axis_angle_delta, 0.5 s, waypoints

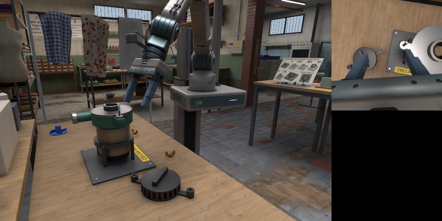R 533 -433 229, 23 -44 -87, -88 -47 1, 74. Base. Camera 1102 -508 355, -93 26 -27, 28 96 -1

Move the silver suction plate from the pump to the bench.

position: -10.8 -5.3 2.6; rotation: -0.10 -0.02 -0.99 14.9
base: 0.0 0.0 0.0
